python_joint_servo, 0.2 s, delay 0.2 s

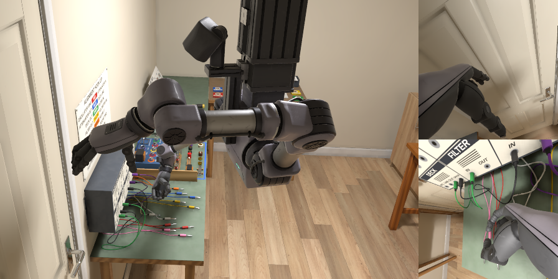R joints -21 52 81 107 -64 19, 271 -415 941, -21 92 -33, 69 -10 -71, 6, tips 16 31 108, 22 61 109, 5 43 74, -11 40 66, -27 37 60. L joints 0 138 86 -22 50 164, 503 367 1620, 13 -18 -98, -98 15 -16, 96, tips 15 12 123, 26 -105 124, 5 -106 125, -16 -106 122, -40 -102 103. Torso joints 655. Base. Camera 481 1174 2103, -22 -86 -47, -97 23 4
right.servo_j([-0.364, 0.904, 1.412, 1.869, -1.108, 0.335])
right.gripper.move(0.006)
right.move_thumb(0.016, 0.031, 0.108)
right.move_index(0.022, 0.061, 0.109)
right.move_middle(0.005, 0.043, 0.074)
right.move_ring(-0.011, 0.040, 0.066)
right.move_little(-0.027, 0.037, 0.060)
left.servo_j([0.000, 2.402, 1.498, -0.387, 0.873, 2.859])
left.gripper.move(0.096)
left.move_thumb(0.015, 0.012, 0.123)
left.move_index(0.026, -0.105, 0.124)
left.move_middle(0.005, -0.106, 0.125)
left.move_ring(-0.016, -0.106, 0.122)
left.move_little(-0.040, -0.102, 0.103)
torso.move(0.655)
base.move(0.000, 0.000, 0.000)

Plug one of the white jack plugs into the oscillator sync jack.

right.servo_j([-0.419, 0.927, 1.491, 1.809, -1.097, -0.292])
right.move_thumb(0.015, 0.032, 0.108)
right.move_ring(-0.012, 0.040, 0.065)
